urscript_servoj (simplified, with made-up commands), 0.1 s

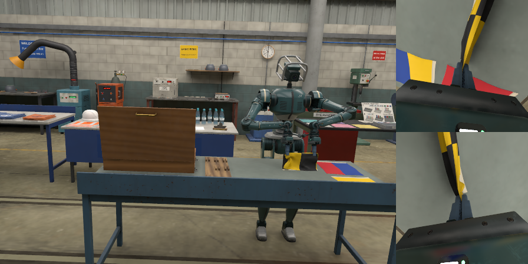R joints 51 30 -72 109 42 -92 -19, 434 -91 100, 27 -1 -96, 96 0 27, 3. L joints 80 33 -106 110 57 -71 -4, 440 100 103, 28 -1 -96, -96 0 -28, 3. Torso joints 483. Base. Camera 2496 -734 663, -98 0 -20, -1 100 3
right: servoj([0.8817, 0.5271, -1.2600, 1.9072, 0.7333, -1.6049, -0.3385])
right: rq_move(249)
left: servoj([1.3907, 0.5697, -1.8469, 1.9176, 0.9907, -1.2380, -0.0679])
left: rq_move(249)
set_torso([0.483])
set_base([0.000, 0.000, 0.0000])

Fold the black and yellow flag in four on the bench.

right: servoj([0.8195, 0.5562, -1.3127, 1.9866, 0.6010, -1.5721, -0.2664])
right: rq_move(243)
left: servoj([1.3395, 0.5787, -1.8907, 1.9947, 0.8211, -1.2510, 0.0533])
left: rq_move(243)
